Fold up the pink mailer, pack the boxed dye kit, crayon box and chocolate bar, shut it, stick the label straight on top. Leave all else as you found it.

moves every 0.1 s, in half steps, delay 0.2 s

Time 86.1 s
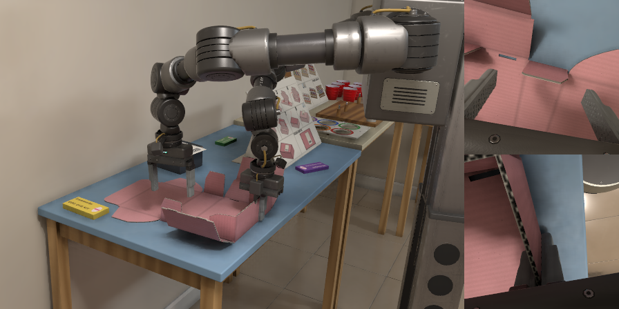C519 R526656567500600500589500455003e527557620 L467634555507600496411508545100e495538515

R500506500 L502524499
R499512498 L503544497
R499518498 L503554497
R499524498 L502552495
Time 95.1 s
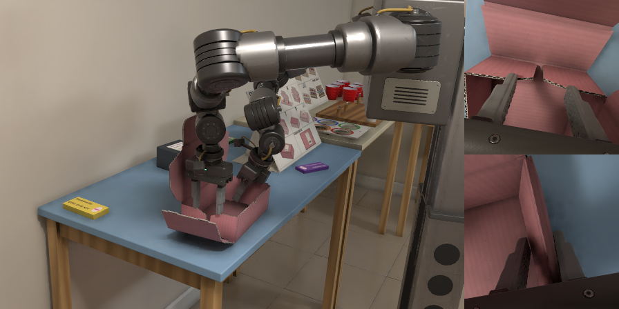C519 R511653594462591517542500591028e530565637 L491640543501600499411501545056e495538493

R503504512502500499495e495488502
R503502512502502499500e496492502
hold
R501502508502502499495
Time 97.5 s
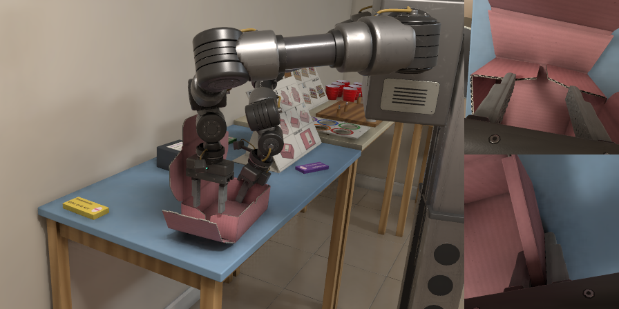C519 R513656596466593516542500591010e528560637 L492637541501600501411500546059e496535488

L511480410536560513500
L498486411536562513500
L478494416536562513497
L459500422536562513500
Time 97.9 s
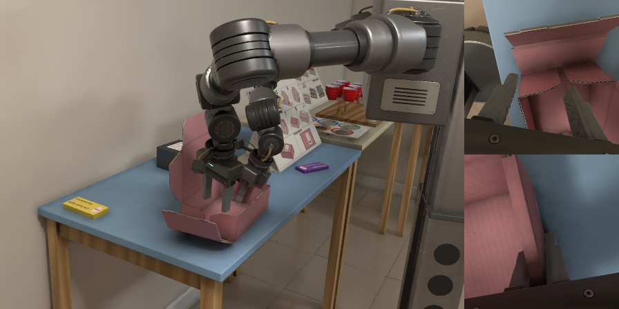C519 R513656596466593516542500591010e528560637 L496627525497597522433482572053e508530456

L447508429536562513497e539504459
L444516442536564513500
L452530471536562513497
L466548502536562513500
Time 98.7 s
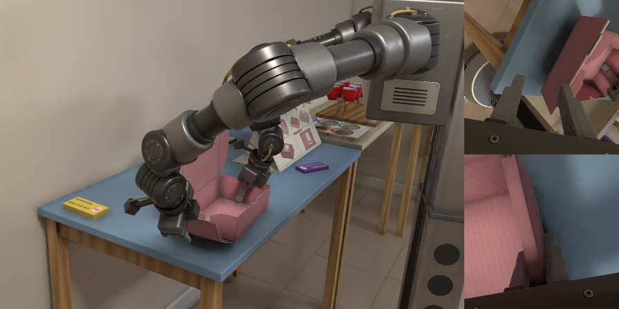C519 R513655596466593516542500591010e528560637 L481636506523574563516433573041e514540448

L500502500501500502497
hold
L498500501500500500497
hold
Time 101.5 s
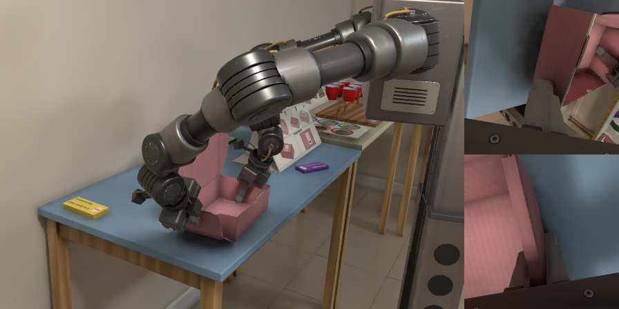C519 R513655596466593516542500591010e528560637 L485636522529572563529430566000e510541454

L517502545485500506537e484488522
L517510543489502505500e481492530
L518518540492502506512e485504526
L517526538493500510500
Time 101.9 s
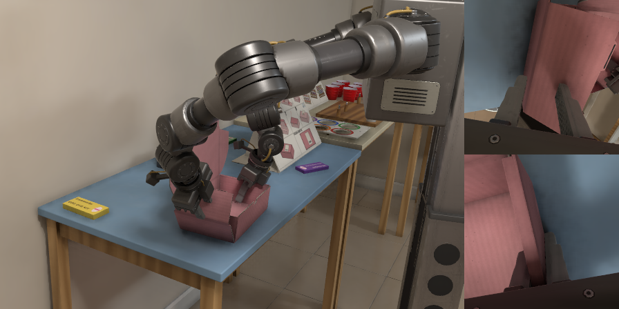C519 R513655596466593516542500591010e528560637 L490633532525579557532438572042e508538457

L517528538496500515500
L515520544497500519500
L511514545494498522500
L502516534488498527500
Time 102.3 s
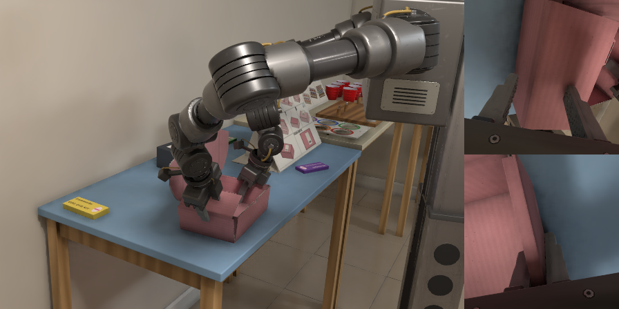C519 R513655596466593516542500591010e528560637 L494638540519583553537444574055e506540461

L491522519485496531496
L485526511481494532500
R496510502 L482530510481492530491
L481532506480492529500
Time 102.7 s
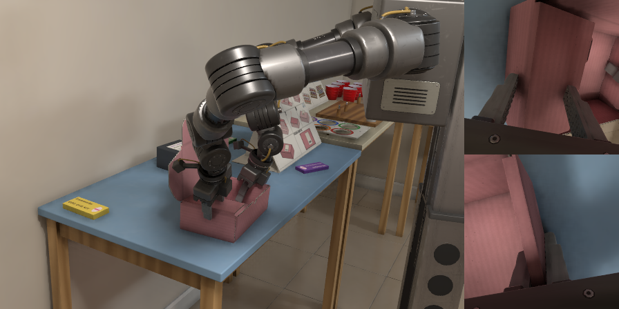C519 R513656596466593516543500590010e528560637 L494640547501589546545458579055e504542465

L481536511482490528496
L480536509483490527500
L484538507484490524494e489528555
L486538502484490518500
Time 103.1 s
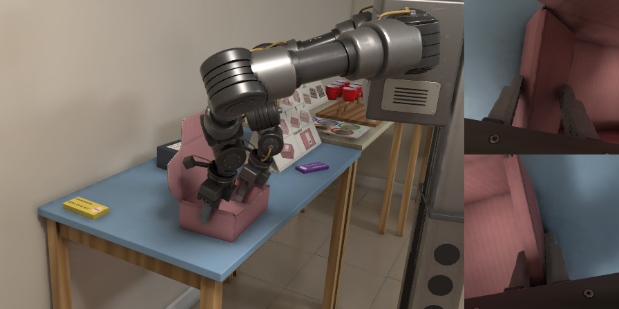C519 R513655597466593517543499590010e528560637 L491646548478592531547481587043e501545474

L490536502485492511490
L492524497
L497518497500498500490
L495516493502498499490
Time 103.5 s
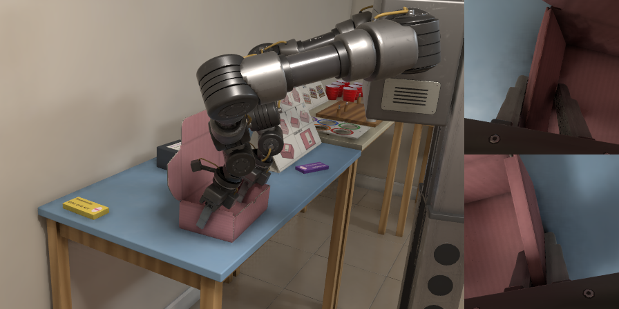C519 R513655597466593517543499590010e528560637 L488652547463591517542500591031e499549486

L495512493499498498490
L493510490499498498490
L494506492500500500491
L495504493498500501492
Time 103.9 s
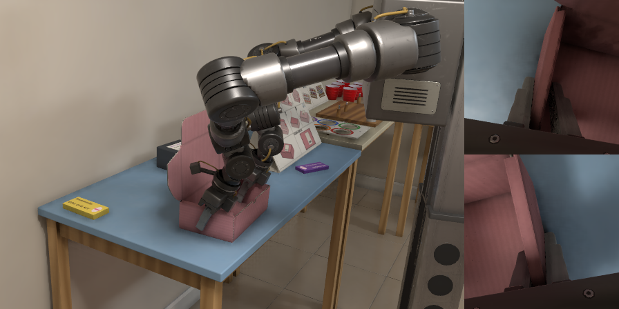C519 R513655597466593517543499590009e528560637 L487653546463591517542500591018e499550485

L496504495498498501494
L495504498500498500494
L496504500500498500495
hold
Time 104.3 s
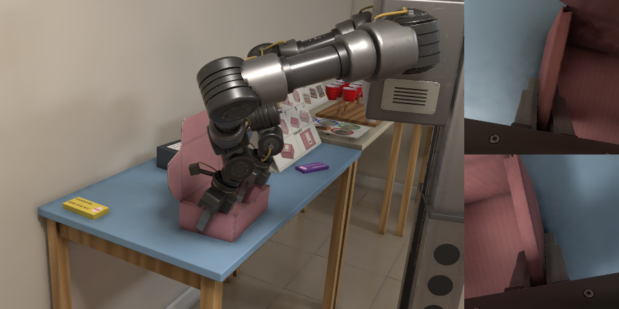C519 R513655596466593517543499590009e528560637 L487653545463591517542500591010e499550484

hold
hold
hold
hold
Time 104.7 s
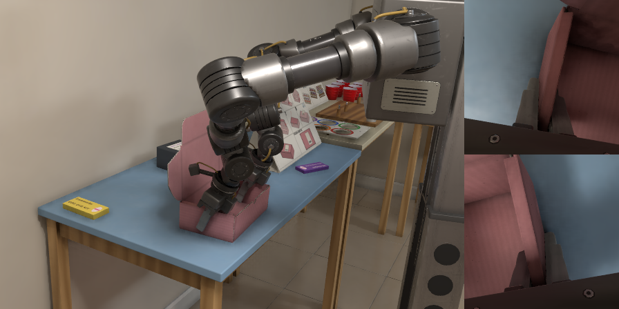C519 R513655596466593517543500590009e528560637 L487653545463591517542500591009e500550483

hold
hold
L496512500500500500508
L496522500500502500500
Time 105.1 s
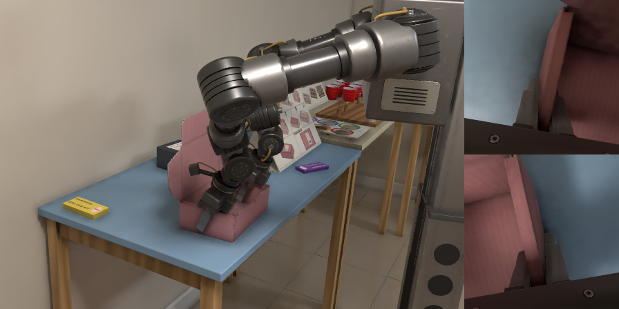C519 R513655596466593517543500590009e528560637 L487653545463591517542500591009e499550483

L496530500
L497536499e509530496
L497538499e512536493
R496512500502500505510 L496538500500500500510e512536493
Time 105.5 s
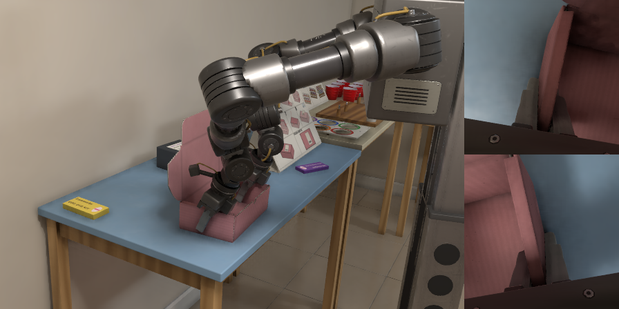C519 R513655596466593516543500590009e528560637 L487654545463591517543500590010e500550484

R496520500502500505509 L496534500501500502508
R496528500
R497530503508502503500 L490528498500498511500
R499530507514504502500 L489528496495496513500
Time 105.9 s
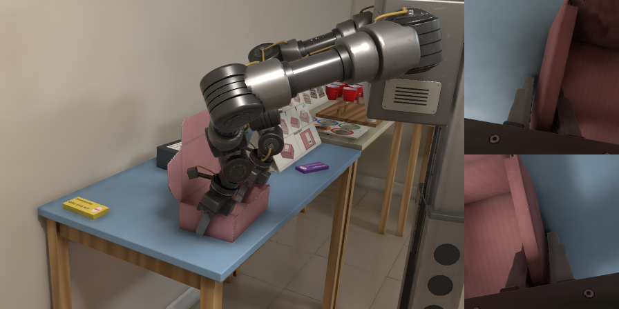C519 R513655596466593516543500590019e528560637 L488656545467593515543500590019e501553483

R498530510517506504500e506518454 L489530496495496513500
R497528508515506504505e504512450 L488528499497496512506
R496522506511506506500e504510459 L491522500
R495512502508504508508 L492512501502496510510
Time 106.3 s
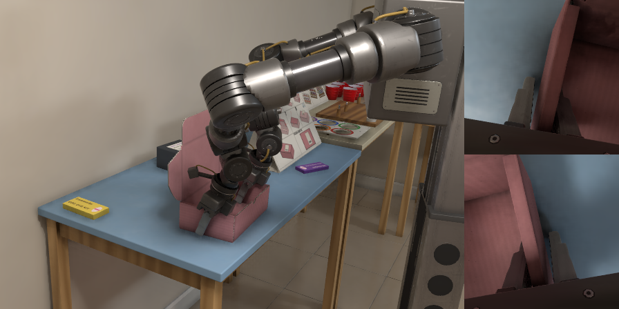C519 R513656597469593519543496590019e528560635 L487656544465593512542505591018e500553485

R492500497500500511500 L494500507509500505500
R494480492493498514500 L499482507514502502500
R511442486e481438476 L512446497511502504500
R536404482499500507500e470382437 L531414486
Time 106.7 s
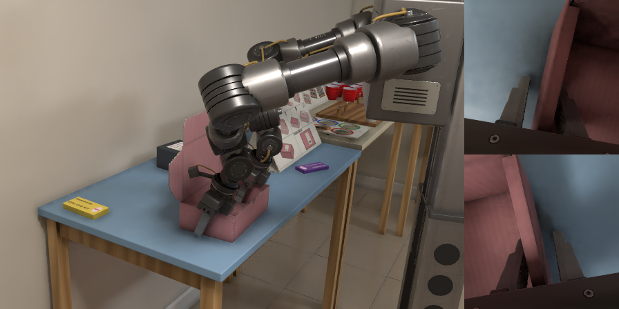C519 R513655597468593519543496590028e527559634 L487655544465593513542504591029e500553485

R550392489501504502500e478362425 L538400477
R553402507499512498503e489372446 L528406464500500500514
R551428537493536494500e493406490 L499426444498500495500
R547458562486558493500 L472454421494500492526
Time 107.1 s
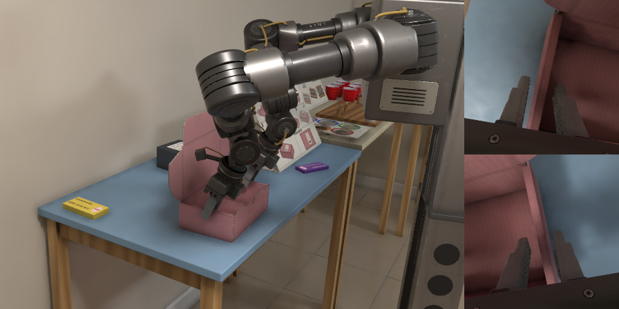C519 R518639594463592516544501590028e523539626 L492640542463591517543500590029e500543478

R544474575482568493500e497462569 L453474409493502490500
R543476577481570491503e500464585 L447482405494502487518
R530480574481568491500 L447484405495500489500
R508482568481568491510 L448484407495500489512
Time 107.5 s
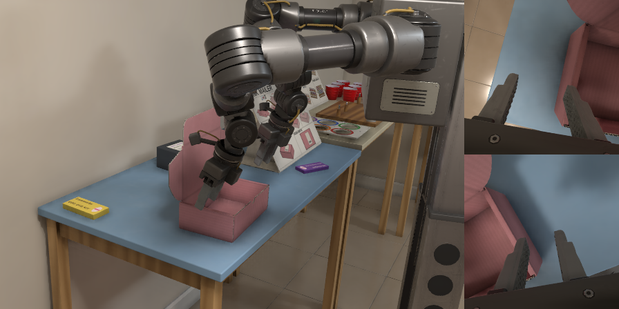C519 R528627605472594519572507569031e522524631 L488628527468593515544500590055e505532462

R475484563481570491500 L446484408493502490500
R448486556479570492511 L447486414494502492500e525478467
R434486549480568494500 L468492446498500495500
R429486547482566493510 L489498481
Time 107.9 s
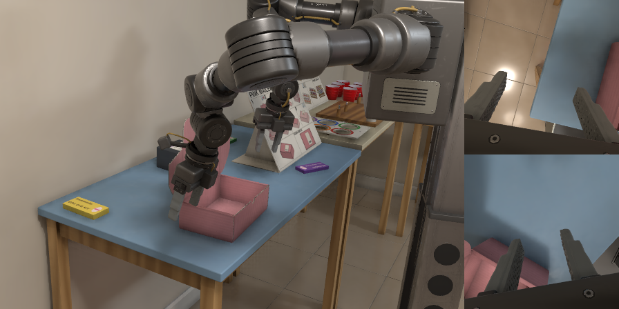C519 R530623619487598516597509523044e524519655 L477624507476596512545500589079e513527449

R426486546480568494500 L501500497
R432488543482564493500e529498555
R457492527488538497500
R484496509496514500500
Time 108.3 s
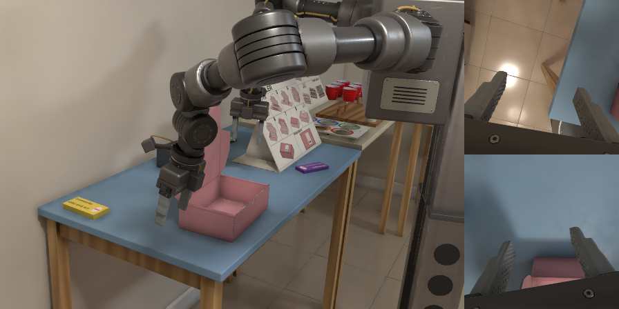C519 R515620629498600505596503472065e532518675 L472623500478597511545500589079e515525446

hold
hold
hold
hold
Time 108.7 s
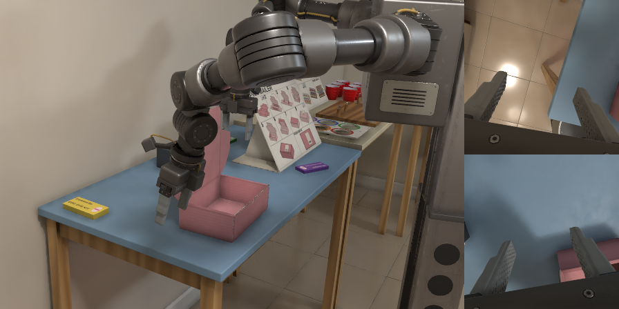C519 R509619633500600500589500455065e534517679 L472623500478597511545500589079e515526446

R501502502
R503502503
hold
hold
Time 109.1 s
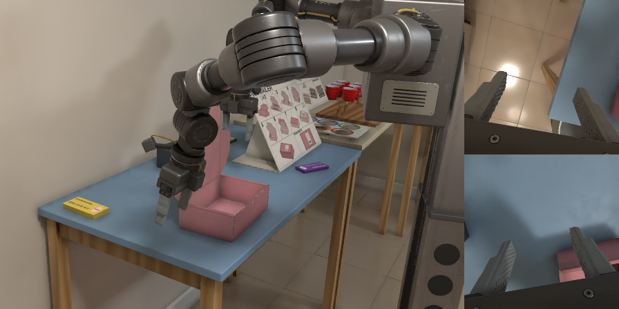C519 R509619633500600500590500456065e534518679 L472623500478597511545500589079e515526446

L500500500
R500500500
B503500498
B514500493
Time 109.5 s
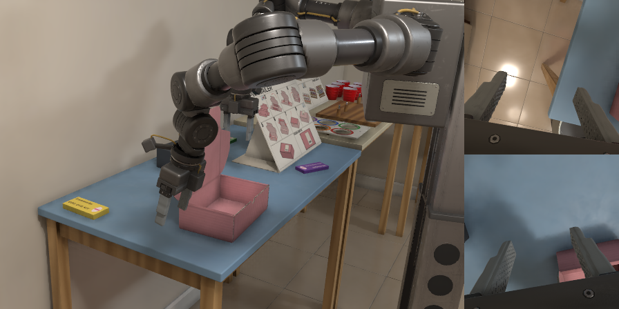C519 R510619633500600500590500456065e534518679 L472623500478597511545500589079e515526446

B530500487
B543499481
B548499478
L492504506 B546499480
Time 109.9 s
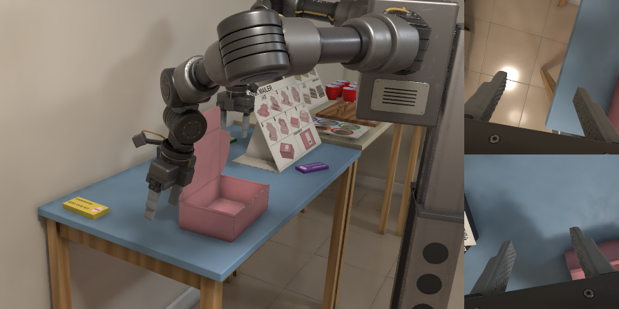C519 R504618637499600500588501453065e530518682 L464622505478597512547500588079e506526449

B535500485
L511494495 B521500491
hold
hold
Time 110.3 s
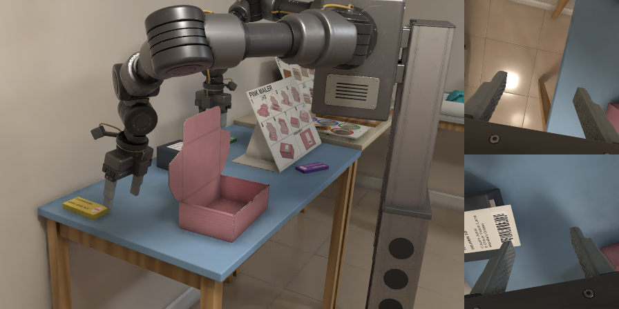C519 R488620649501600499586499448065e519518692 L440624519480597512552500586079e481526461

hold
hold
hold
hold
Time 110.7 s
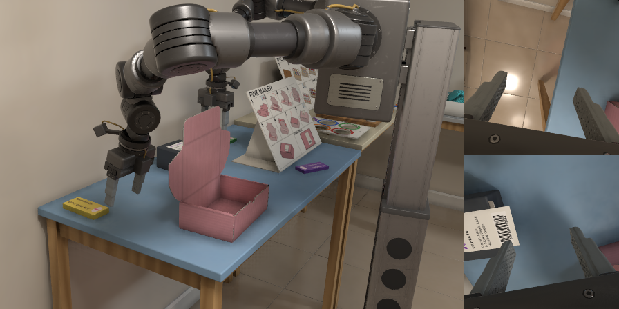C519 R491618648499600500586501448065e518518693 L443623518478597513552500585079e479526462

hold
hold
hold
hold
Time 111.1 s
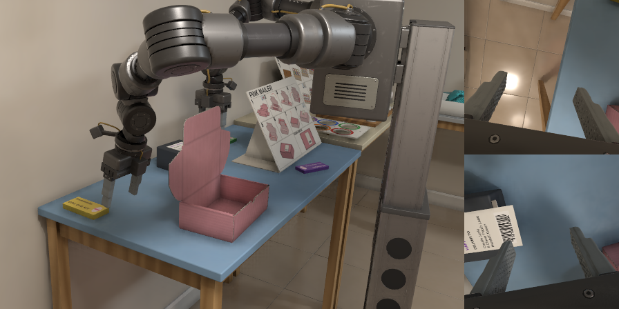C519 R489619649500600500586500448065e518518693 L441624519479597513552500585079e479526462

R471500543 L461506526
R446498587 L428510549
R440498607 L415512561
R448500610 L415510561
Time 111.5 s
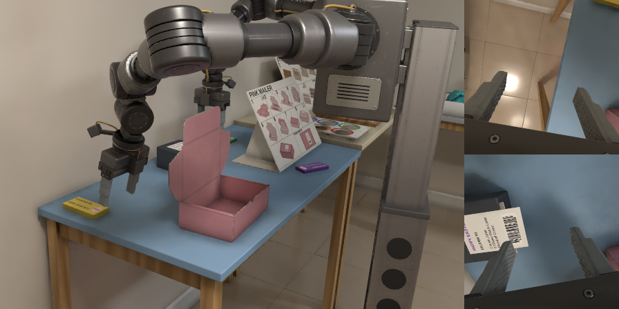C519 R486618654500600500586500448065e519518694 L436624522479597513552500585079e478526464

R466502611e519498522 L418510562
R485504609 L424512562
R506508613 L437516571
R524516614e547520552 L452520584
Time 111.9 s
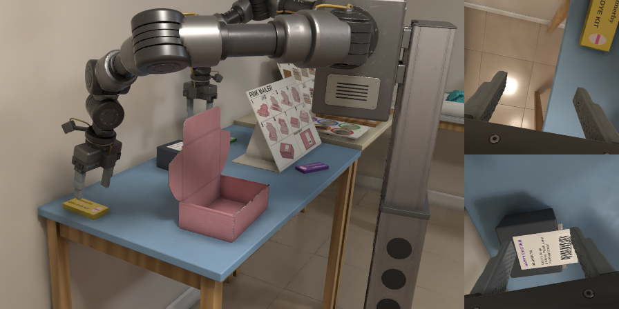C519 R477619678500600500586499448065e524517700 L419627535480597513552500585079e469529483

R533518614e551522552 L470524596
R535520615e552526549 L483526599
R538522610e547528543 L489530594
R540526605e542528536 L491540585
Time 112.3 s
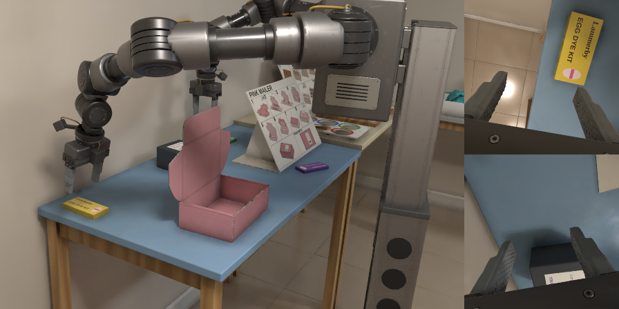C519 R481622703500600499586500448065e533520710 L409632554480597513552500585079e464534505

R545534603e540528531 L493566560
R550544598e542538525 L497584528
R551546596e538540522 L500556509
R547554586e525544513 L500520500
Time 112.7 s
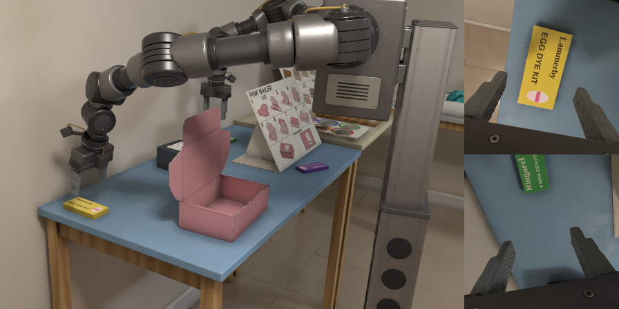C519 R491629725500600499586500448065e542527717 L408643569480597513552500585079e465544526

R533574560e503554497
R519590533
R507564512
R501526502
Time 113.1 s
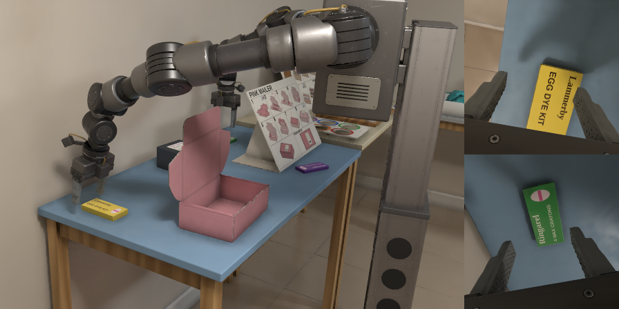C519 R499643741500600499586499448065e547537720 L408647570479597513552500585079e467550530

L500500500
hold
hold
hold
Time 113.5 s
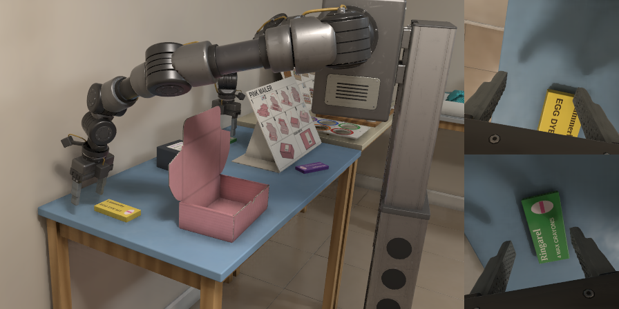C519 R500648742500600500586500448065e545543718 L408648570479597513552500585079e467550530

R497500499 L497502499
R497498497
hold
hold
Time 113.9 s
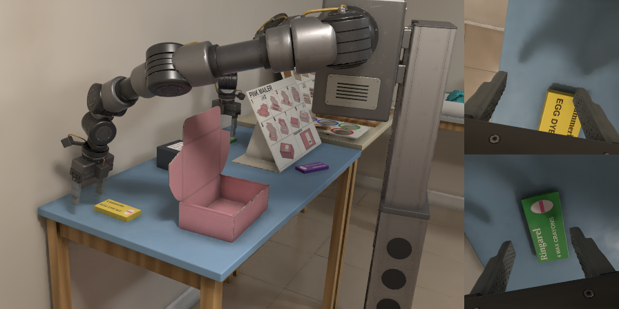C519 R500648742500600500586500448065e545543718 L407648570479597513552500585079e467550530

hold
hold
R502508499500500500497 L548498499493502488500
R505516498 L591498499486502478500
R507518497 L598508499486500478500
